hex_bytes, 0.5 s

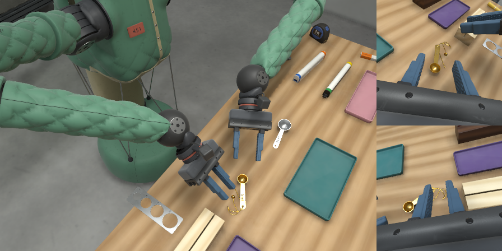R 100 685 336, 65 61 -45, -57 0 -82, 24. L 165 693 442, -9 53 -85, -99 0 10, 49. Camera 782, 1 79 62, 100 -1 0

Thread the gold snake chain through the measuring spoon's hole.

8A3804692800800800C828C78046AC8008008008DA
